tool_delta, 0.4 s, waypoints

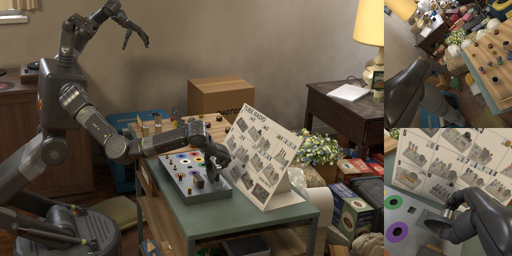R 96 896 1733, -10 96 27, 94 1 34, 38, tips 15 20 125, 24 72 126, 6 73 126, -10 43 56, -22 42 51. L -275 602 2436, 0 100 0, -93 0 -36, 96, tips 15 12 123, 21 -106 124, 4 -106 125, -13 -107 122, -28 -104 102. Base. Camera 1006, 0 39 92, 100 -1 0

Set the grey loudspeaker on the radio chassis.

R502499492501501500507t500496500i500504500m501504500r500500500l501499500 L500500500500500500500
